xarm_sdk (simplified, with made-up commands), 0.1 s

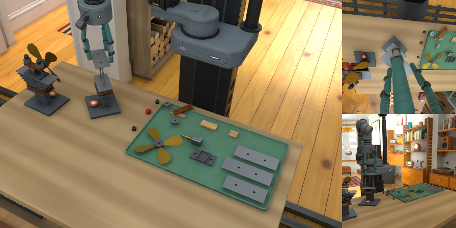R 402 -224 227, -3 0 -100, -73 68 2, 73. Base. Camera 1233 449 899, -67 -32 -67, -45 89 3
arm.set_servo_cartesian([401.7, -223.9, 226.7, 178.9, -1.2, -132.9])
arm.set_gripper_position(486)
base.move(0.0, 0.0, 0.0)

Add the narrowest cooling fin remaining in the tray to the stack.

arm.set_servo_cartesian([401.7, -223.9, 220.7, 179.0, -1.2, -133.0])
arm.set_gripper_position(460)
